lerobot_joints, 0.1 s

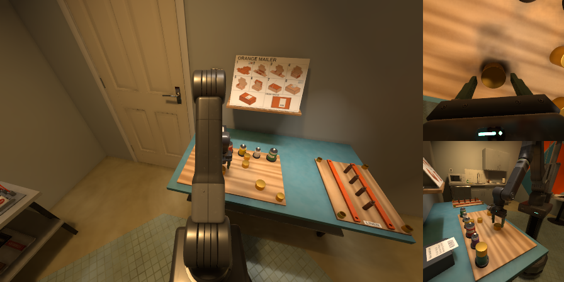R joints 3 54 93 0 33 -7, 527 -89 809, 0 0 -100, 7 -100 0, 76. Torso joints 489. Base. Camera -83 -4 1540, 76 -3 -65, -4 -100 0
{"j1.pos": 2.9, "j2.pos": 54.0, "j3.pos": 93.3, "j4.pos": 0.1, "j5.pos": 32.9, "j6.pos": -7.0, "grip.pos": 69, "t1.pos": 489.3, "forward.pos": 0.0, "left.pos": 0.0, "turn_left.pos": 0.0}

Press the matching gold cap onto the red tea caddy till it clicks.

{"j1.pos": 2.9, "j2.pos": 56.2, "j3.pos": 93.1, "j4.pos": 0.1, "j5.pos": 30.8, "j6.pos": -7.1, "grip.pos": 69, "t1.pos": 489.4, "forward.pos": 0.0, "left.pos": 0.0, "turn_left.pos": 0.0}
